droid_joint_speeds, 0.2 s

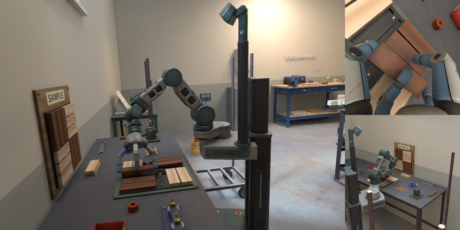R joints -57 35 30 106 -41 35 30, 435 457 58, -18 51 -84, 95 32 0, 140, tips 0 -80 157, 41 0 158, 0 79 157, 13 0 136. Torso joints 544. Base. Camera 98 1352 467, 18 -97 -19, -98 -17 -6

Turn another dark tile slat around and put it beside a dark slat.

[0.02, -0.03, 0.06, -0.05, 0.00, 0.02, -0.01, 0.22, 0.000, 0.000, 0.000, 0.000, 0.000, 0.000, 0.000, 0.000, 0.000, 0.000, 0.000, 0.000, 0.000, 0.000, 0.000, 0.00]
